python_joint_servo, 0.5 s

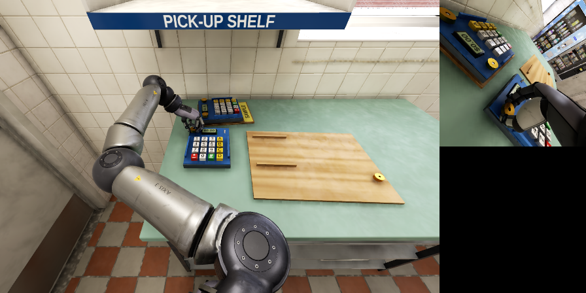R joints 95 1 -95 71 50 -91 81, 378 -513 40, 0 0 -100, -91 -41 0, 18, tips 13 23 104, 20 54 106, 5 55 105, -9 36 47. Torso joints 580. Base. Head -67 45. Camera 83 -78 456, 28 -65 -70, -92 -39 0
arm.servo_j([1.664, 0.014, -1.663, 1.247, 0.866, -1.589, 1.411])
arm.gripper.move(0.018)
arm.move_thumb(0.013, 0.023, 0.104)
arm.move_index(0.020, 0.054, 0.106)
arm.move_middle(0.005, 0.055, 0.105)
arm.move_ring(-0.009, 0.036, 0.047)
torso.move(0.580)
base.move(0.000, 0.000, 0.000)
head.move(-1.168, 0.778)

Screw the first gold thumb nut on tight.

arm.servo_j([1.669, -0.049, -1.655, 1.350, 0.882, -1.472, 1.286])
arm.gripper.move(0.024)
arm.move_thumb(0.013, 0.020, 0.105)
arm.move_index(0.021, 0.057, 0.106)
arm.move_middle(0.005, 0.058, 0.105)
